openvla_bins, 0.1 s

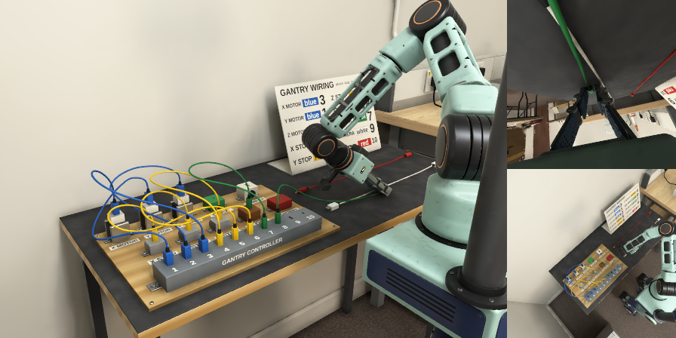R 349 51 1195, 69 42 59, -50 -32 81, 19. Base. Camera 514, -1 -93 -37

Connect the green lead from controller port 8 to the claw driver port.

128 128 128 128 128 128 22 128 128 128
